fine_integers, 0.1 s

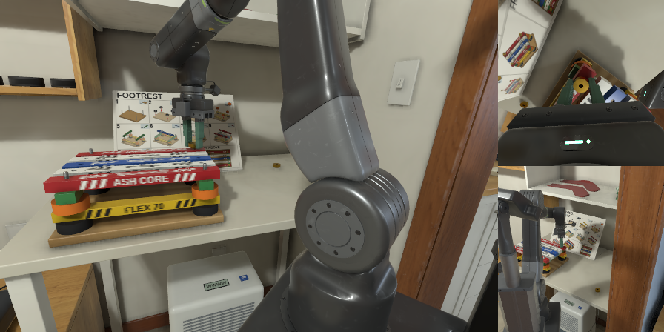R 515 -131 138, 0 0 -100, -100 -8 0, 29. Base. Camera 12 324 286, 54 -79 -30, -82 -58 4
51524,-13075,13769,23090,-21274,-1,2898,0,0,0

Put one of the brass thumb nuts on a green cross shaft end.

51465,-13021,13704,17020,-26376,-24,94,-2,21,-1
